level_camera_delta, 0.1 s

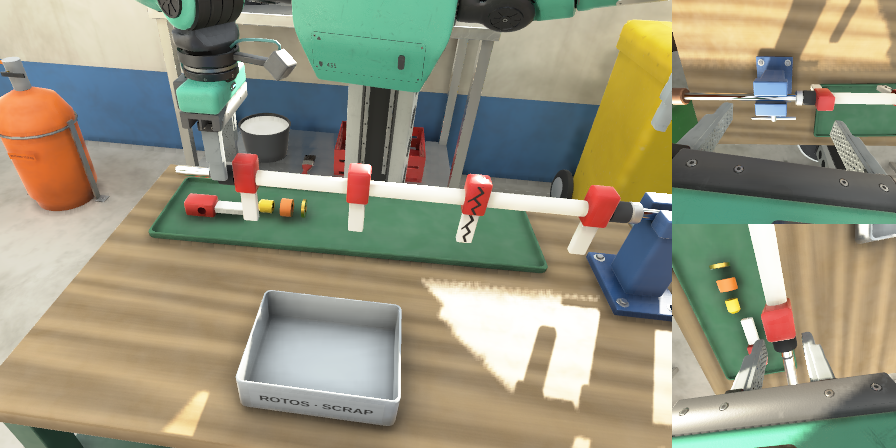R -142 304 518, 0 100 0, -12 0 -99, 40. L 419 190 426, 0 100 0, -96 0 29, 110. Camera 454, 2 62 79, 100 -3 0

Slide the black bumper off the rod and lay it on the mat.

R501517500500500500500 L500500500500500500500
